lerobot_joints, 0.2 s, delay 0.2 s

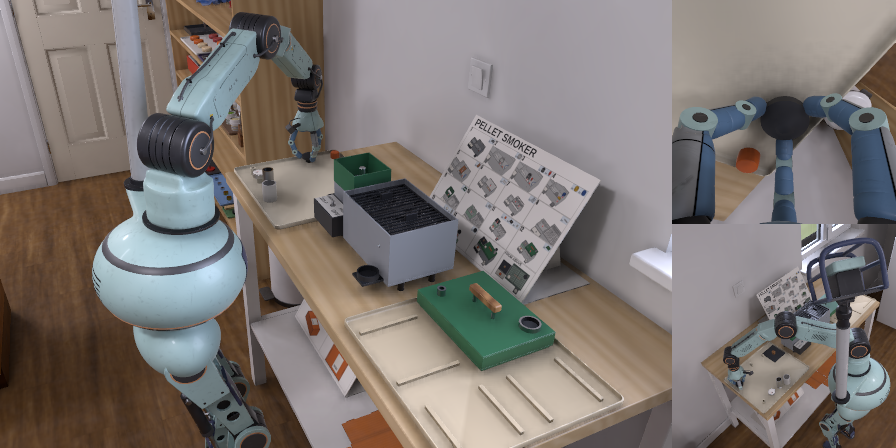R joints -43 58 67 -3 52 -46, 463 441 30, 1 1 -100, -2 100 1, 40, tips 0 -27 146, 24 14 146, -25 15 146. Torso joints 321. Base. Camera -185 -1200 786, 36 79 -50, 91 -41 -1
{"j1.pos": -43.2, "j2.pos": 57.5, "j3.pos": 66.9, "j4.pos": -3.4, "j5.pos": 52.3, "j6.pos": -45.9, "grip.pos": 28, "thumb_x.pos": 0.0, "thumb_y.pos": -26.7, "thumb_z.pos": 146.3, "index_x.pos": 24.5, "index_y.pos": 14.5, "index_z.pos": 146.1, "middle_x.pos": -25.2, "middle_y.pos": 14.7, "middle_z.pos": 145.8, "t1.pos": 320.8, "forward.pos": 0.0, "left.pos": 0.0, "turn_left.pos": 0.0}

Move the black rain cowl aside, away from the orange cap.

{"j1.pos": -43.2, "j2.pos": 57.6, "j3.pos": 66.9, "j4.pos": -3.4, "j5.pos": 52.1, "j6.pos": -45.9, "grip.pos": 33, "thumb_x.pos": 0.0, "thumb_y.pos": -31.3, "thumb_z.pos": 146.5, "index_x.pos": 28.9, "index_y.pos": 16.8, "index_z.pos": 146.2, "middle_x.pos": -28.7, "middle_y.pos": 17.0, "middle_z.pos": 145.9, "t1.pos": 320.8, "forward.pos": 0.1, "left.pos": 0.0, "turn_left.pos": 0.0}
